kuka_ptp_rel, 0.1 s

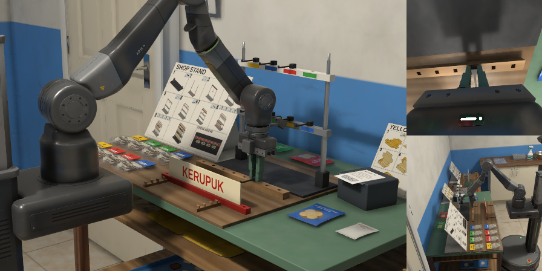R joints 9 56 84 0 41 -9, 566 -145 44, -1 0 -100, 1 -100 0, 14. Torso joints 532. Base. Camera -607 -1383 617, 60 76 -26, 78 -62 1

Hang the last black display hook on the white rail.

PTP_REL {A1 -0.02, A2 -0.48, A3 0.06, A4 0.00, A5 0.42, A6 0.02}
GRIP(0.0)
